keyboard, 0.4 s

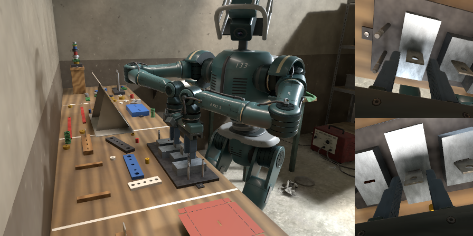R -7 414 1028, 0 100 0, 35 0 -94, 36. L 48 407 883, 0 100 0, -36 0 93, 40. Base. Camera 1344, 0 30 95, 100 -1 0

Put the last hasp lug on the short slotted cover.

R> a1 r26 L> d36 r25 s56 q9
